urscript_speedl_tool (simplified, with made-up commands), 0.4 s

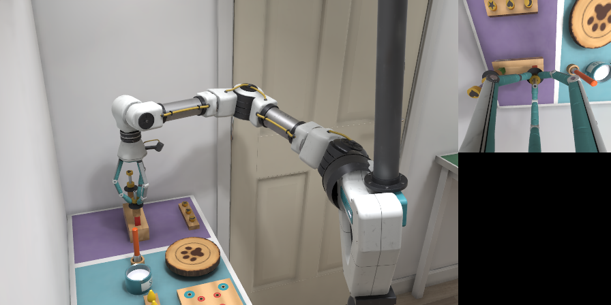R -277 725 1201, 0 100 0, -25 0 -97, 17, tips 0 -14 198, 13 7 199, -14 9 199. Base. Camera 1664, 1 42 91, 100 -2 0

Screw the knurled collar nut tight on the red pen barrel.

speedl(in_tool([-0.001, 0.002, 0.001, 0.00, 0.01, 2.09]), a=5)
rq_move(251)
set_thumb([0.000, 0.000, 0.000])
set_index([-0.001, 0.003, 0.000])
set_middle([0.000, 0.000, 0.000])
set_base([0.000, 0.000, 0.000])
